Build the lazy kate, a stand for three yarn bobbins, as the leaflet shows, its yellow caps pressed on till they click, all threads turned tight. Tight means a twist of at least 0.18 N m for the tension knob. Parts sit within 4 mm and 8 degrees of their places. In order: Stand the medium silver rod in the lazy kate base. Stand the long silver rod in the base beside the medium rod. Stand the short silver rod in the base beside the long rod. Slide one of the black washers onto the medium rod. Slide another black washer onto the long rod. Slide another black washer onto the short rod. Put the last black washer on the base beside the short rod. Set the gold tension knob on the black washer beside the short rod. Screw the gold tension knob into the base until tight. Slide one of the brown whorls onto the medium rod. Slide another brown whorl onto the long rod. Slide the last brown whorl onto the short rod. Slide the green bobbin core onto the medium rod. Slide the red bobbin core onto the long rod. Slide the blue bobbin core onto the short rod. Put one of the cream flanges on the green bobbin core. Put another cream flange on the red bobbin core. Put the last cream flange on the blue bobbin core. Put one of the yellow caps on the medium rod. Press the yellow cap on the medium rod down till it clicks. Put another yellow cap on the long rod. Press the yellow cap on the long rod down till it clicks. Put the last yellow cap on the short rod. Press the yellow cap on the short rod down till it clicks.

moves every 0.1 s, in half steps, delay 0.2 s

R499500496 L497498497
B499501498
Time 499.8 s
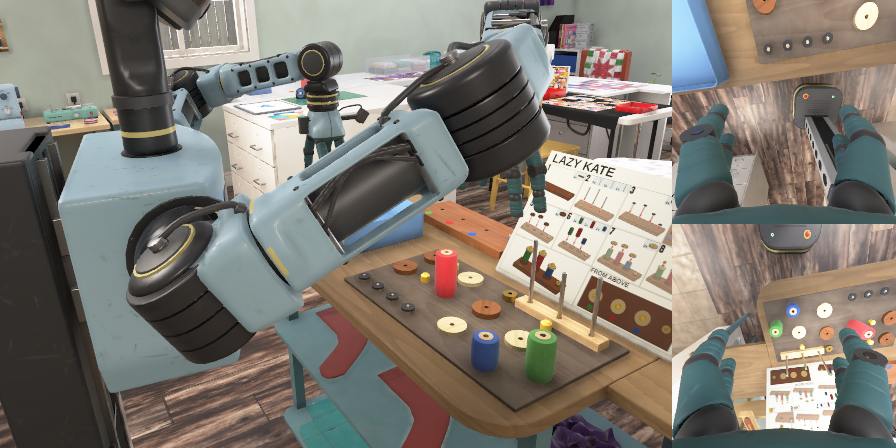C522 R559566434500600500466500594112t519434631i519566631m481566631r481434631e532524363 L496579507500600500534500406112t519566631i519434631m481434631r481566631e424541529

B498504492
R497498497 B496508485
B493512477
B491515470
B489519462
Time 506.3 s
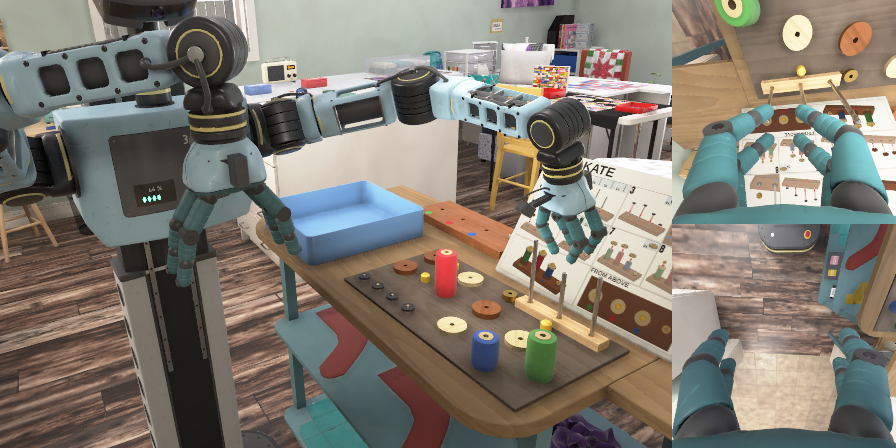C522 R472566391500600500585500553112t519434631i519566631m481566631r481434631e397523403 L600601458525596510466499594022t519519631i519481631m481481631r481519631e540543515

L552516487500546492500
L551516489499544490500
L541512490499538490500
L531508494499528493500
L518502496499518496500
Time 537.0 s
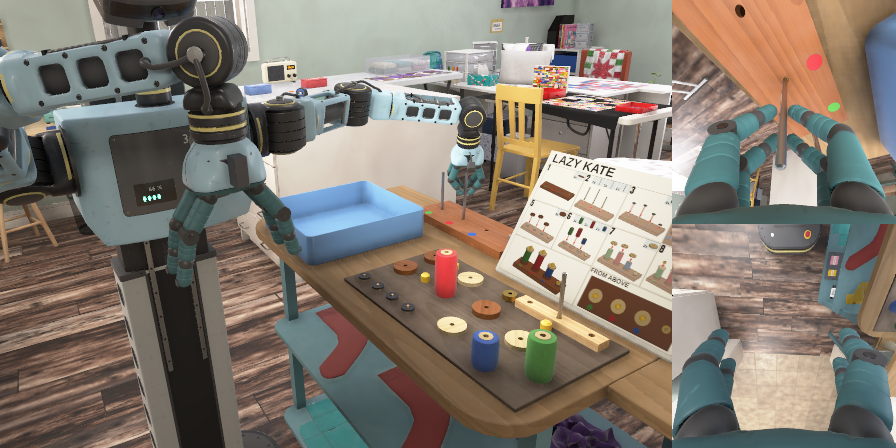C522 R472566391500600500585500553112t519434631i519566631m481566631r481434631e397523403 L587621604503597526401500510014t519513631i519484631m481489630r481511630e510556579

Lm500498500r500502500
hold
hold
hold
L496476499
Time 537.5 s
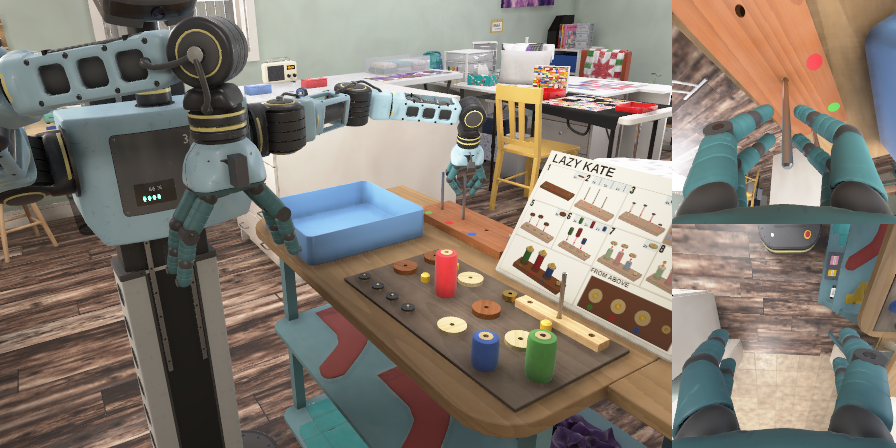C522 R472566391500600500585500553112t519434631i519566631m481566631r481434631e397523403 L587621604503597526401500510020t519518631i519482631m481482631r481518631e510556579

L497450494500502500500t500501500i500499500m500499500r500501500
L500422477500506500500
L504408456500512500500t500501500r500501500
L510416425500522500500
L516434400500530500500
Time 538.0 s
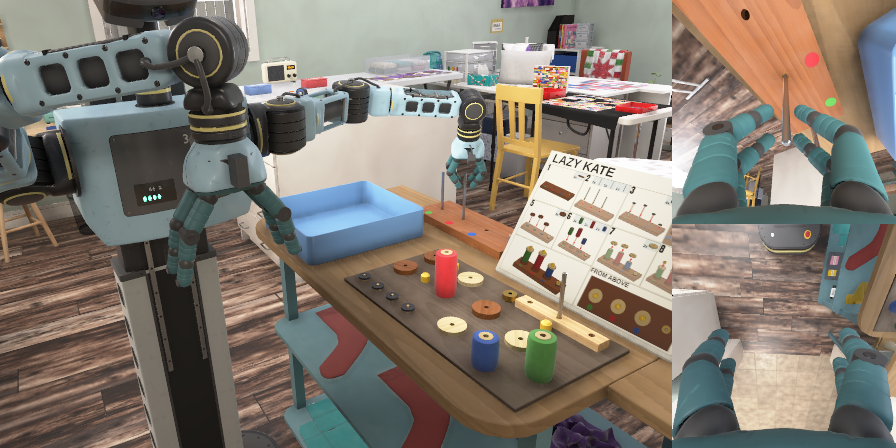C522 R472566391500600500585500553112t519434631i519566631m481566631r481434631e397523403 L587614602503597525401500512021t519518631i519481631m481482631r481518631e509554580

L517458381500534500500
L520474373500536500500
L518482368500538500500e528506483
L520484367500538500500
L518484368499538501500
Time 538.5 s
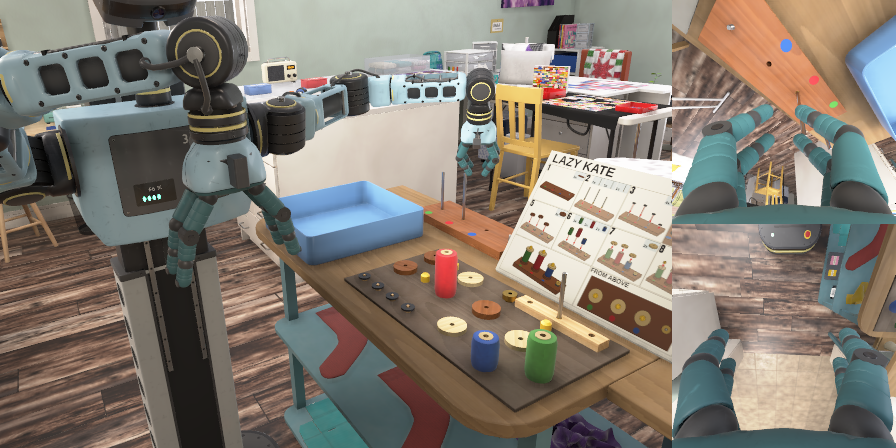C522 R472566391500600500585500553112t519434631i519566631m481566631r481434631e397523403 L590601582509596525405500531022t519519631i519481631m481481631r481519631e509550579

L518484368499538501500
L517486370499538501500
L517486370499538499500
L517486370499538499500
L517484370499538499500
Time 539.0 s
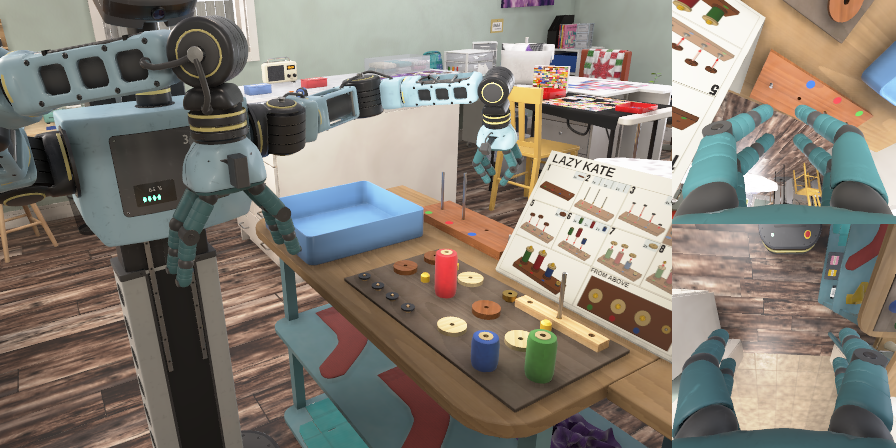C522 R472566391500600500585500553112t519434631i519566631m481566631r481434631e397523403 L595598553514597522418499557022t519519631i519481631m481481631r481519631e517551573

L517484370500538500500
L517486370500538500500
L517486370499536499500
L517486370499536499500
L517484370499536499500
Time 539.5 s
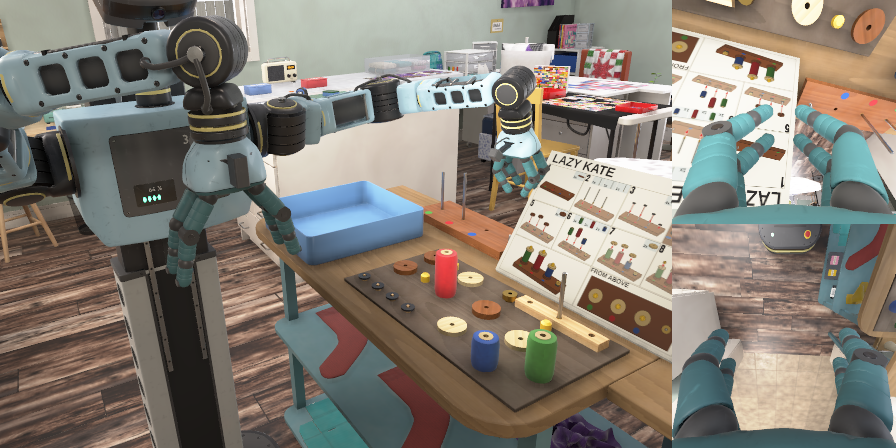C522 R472566391500600500585500553112t519434631i519566631m481566631r481434631e397523403 L599595525520597517437499578022t519519631i519481631m481481631r481519631e528553562

L517484370499538499500
L516484368499538499500
Re506502500 L514490370499538499500e531504401
L516506374499536499500e524502402
L514528384500534497500
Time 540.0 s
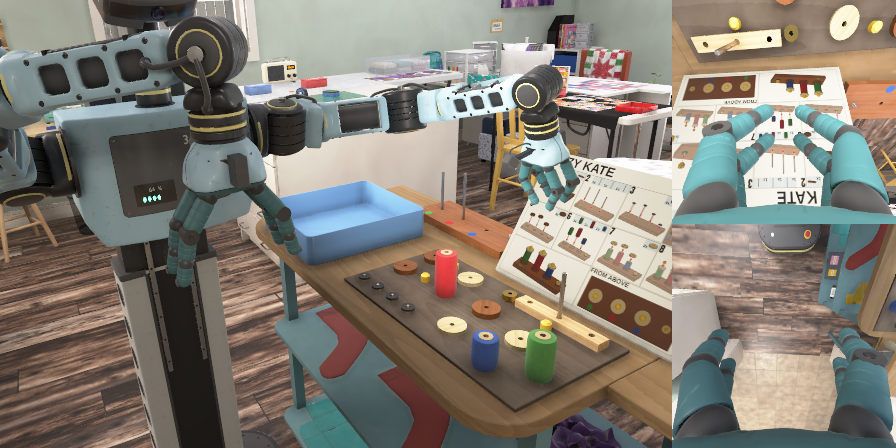C522 R472566391500600500585500553112t519434631i519566631m481566631r481434631e397523403 L604592496523597510461500592022t519519631i519481631m481481631r481519631e538556544

L510562408500526497500
L506588438500518497500
L501590467499510499500
L500576489
L497546500
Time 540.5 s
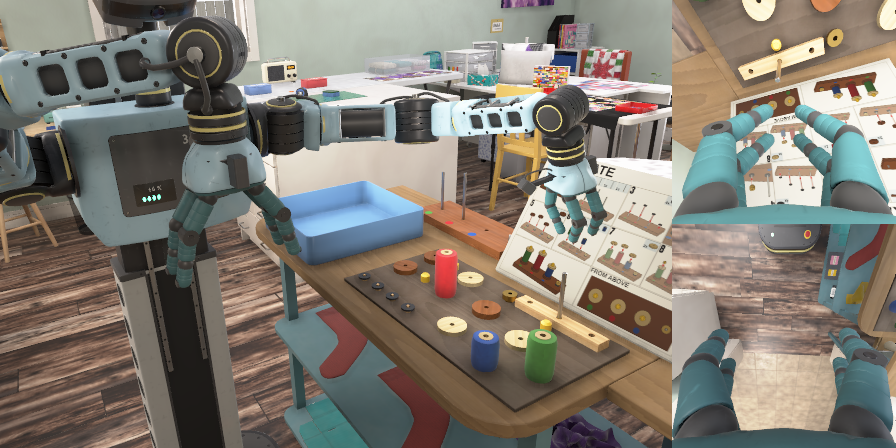C522 R472566391500600500585500553112t519434631i519566631m481566631r481434631e397523403 L607601473525597505482499598022t519519631i519481631m481481631r481519631e542558526

hold
hold
L497500503
hold
hold
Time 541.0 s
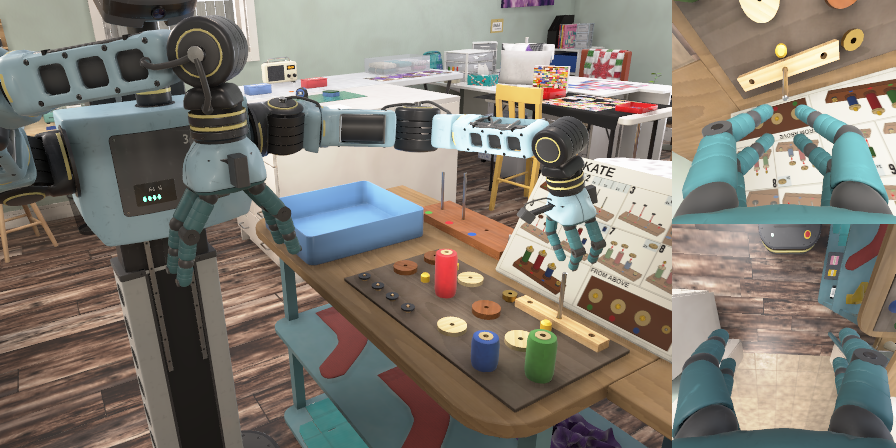C522 R472566391500600500585500553112t519434631i519566631m481566631r481434631e397523403 L607611471525597504484500599022t519519631i519481631m481481631r481519631e541561526

hold
hold
L496498501
hold
L496498501
hold
L496496501
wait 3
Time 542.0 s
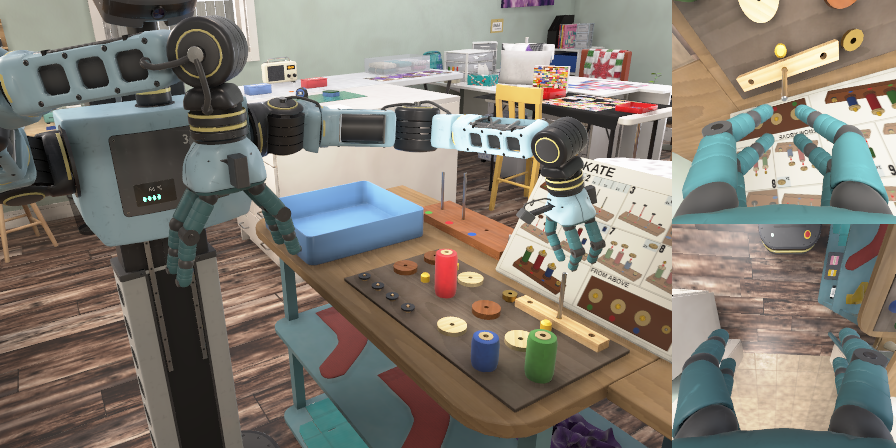C522 R472566391500600500585500553112t519434631i519566631m481566631r481434631e397523403 L607611471525597504484500599022t519519631i519481631m481481631r481519631e541561526

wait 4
L494518500
L494540500
L494558500
L497562500
L497562500
L496556501
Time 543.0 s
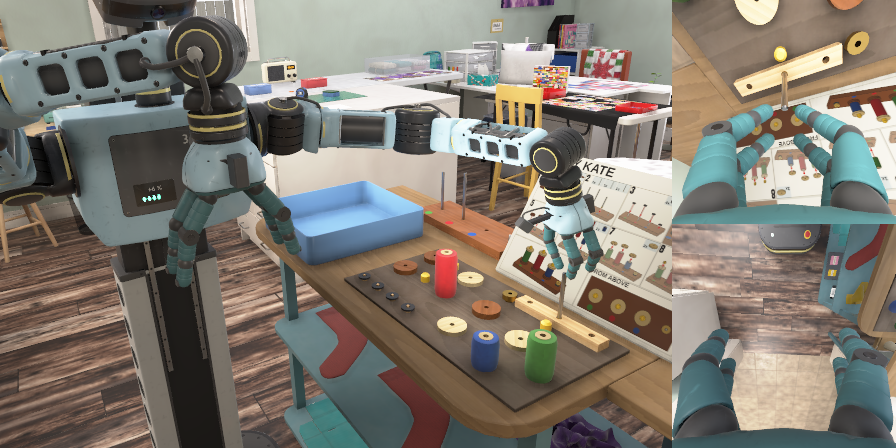C522 R472566391500600500585500553112t519434631i519566631m481566631r481434631e397523403 L607617471525597504484500599022t519519631i519481631m481481631r481519631e541563526

L496536501
L496516501
hold
hold
hold
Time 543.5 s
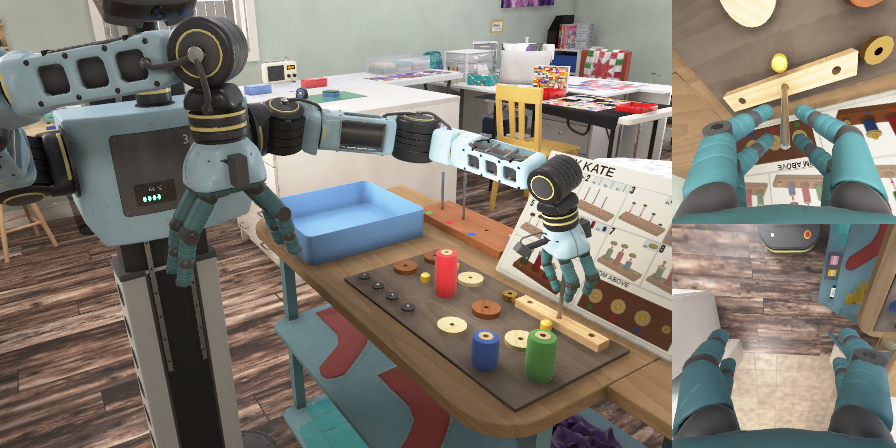C522 R472566391500600500585500553112t519434631i519566631m481566631r481434631e397523403 L607627471525597504484500599022t519519631i519481631m481481631r481519631e541566526

L497498500
Lt500496500i500505500m500504500r500495500
hold
Lt500495500i500505500m500504500r500495500
Lt500495500i500505500m500504500r500495500
Lt500495500i500505500m500504500r500495500
Lt500495500i500505500m500504500r500495500
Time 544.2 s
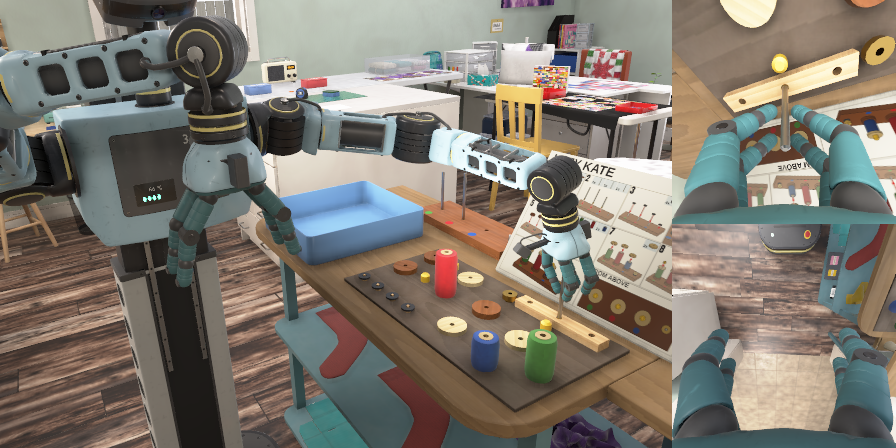C522 R472566391500600500585500553112t519434631i519566631m481566631r481434631e397523403 L607627471525597504484500599012t519514631i519486631m481485631r481514631e541566526

Lt500495500i500505500m500504500r500495500
Lt500501500i500500499m500504500r500495500
Li500500499m500504500r500495500
Lm500505500
Lt500499500m500503500r500499500
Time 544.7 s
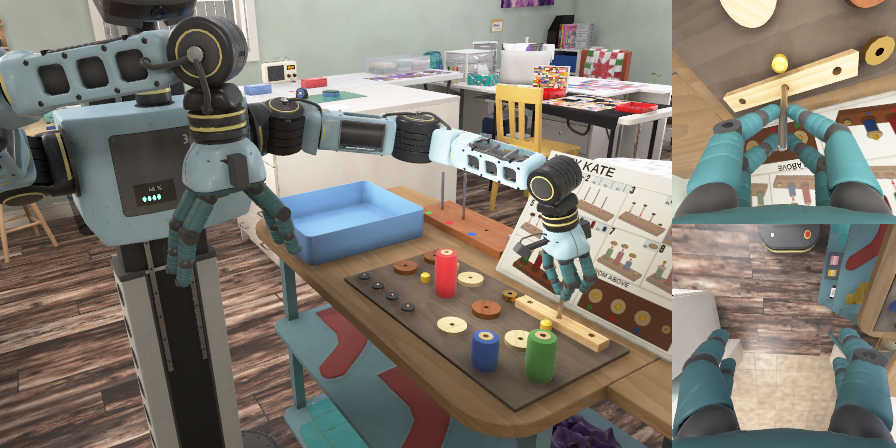C522 R472566391500600500585500553112t519434631i519566631m481566631r481434631e397523403 L607627471525597504484500599006t519511631i519488632m481491631r481507631e541566526

Lt500493497i500509496m500508496r500491495
Lt500488494i500518492m500516491r500483490
Lt500487494i500520491m500518490r500481489
Li500519491
Lm500518490r500482490
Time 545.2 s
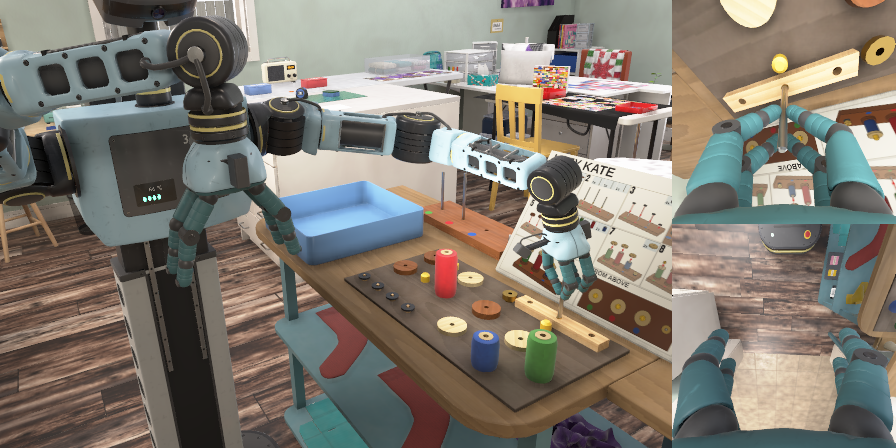C522 R472566391500600500585500553112t519434631i519566631m481566631r481434631e397523403 L607627471525597504484500599002t519509630i519490630m481494631r481504630e541566526

Li500519490r500481489
Li500520490
Lt500488494m500519489
Lt500487494i500520489r500480488
Li500521489
L497484500m500520489r500479488
L497462500
L496432507
L496404516
L494402545
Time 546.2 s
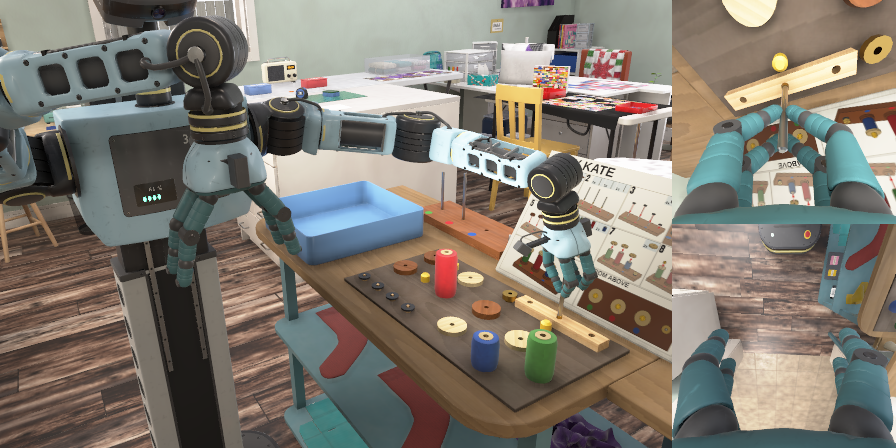C522 R472566391500600500585500553112t519434631i519566631m481566631r481434631e397523403 L607625471525597504484500599002t519509630i519491630m481494630r481504630e541566526

L491422582
L490446615
L489460630
L489464636
L487466634
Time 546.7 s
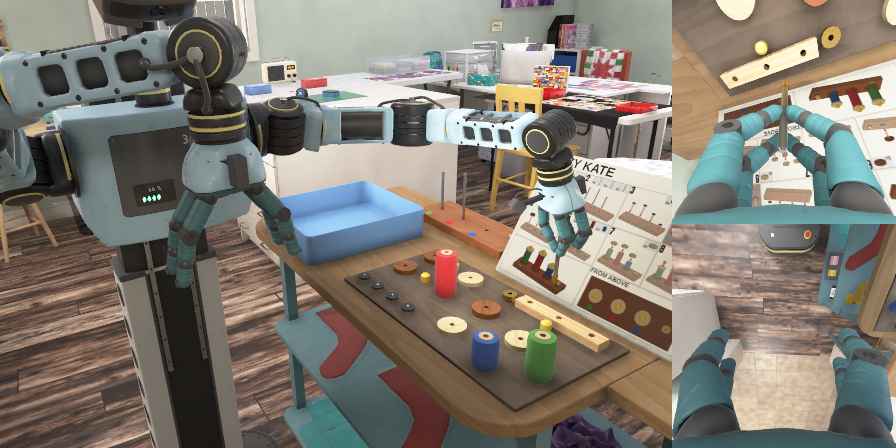C522 R472566391500600500585500553112t519434631i519566631m481566631r481434631e397523403 L606608482526596504484500599002t519509630i519491630m481494630r481504630e540560537

L489466633e458472585
L487466634e456480578
L489466636
L489468636
L489468636
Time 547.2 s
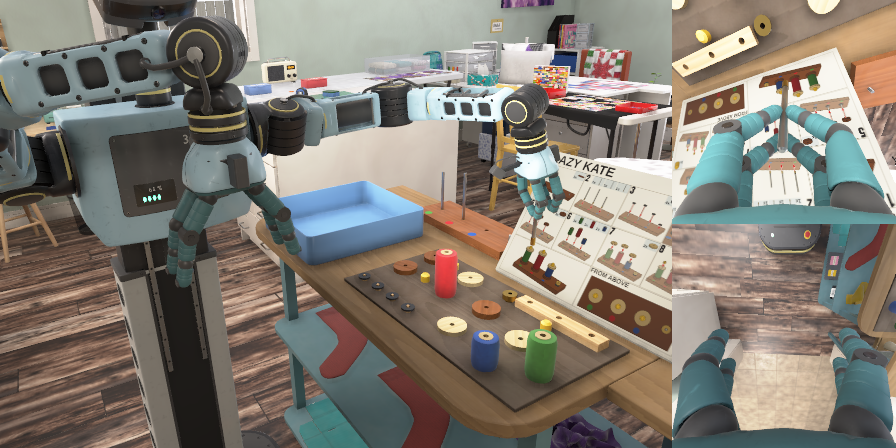C522 R472566391500600500585500553112t519434631i519566631m481566631r481434631e397523403 L605601511526596504484500599002t519509630i519491630m481494630r481504630e531553558

L487468634
L489466633
L489466633
L489466633
L487468634
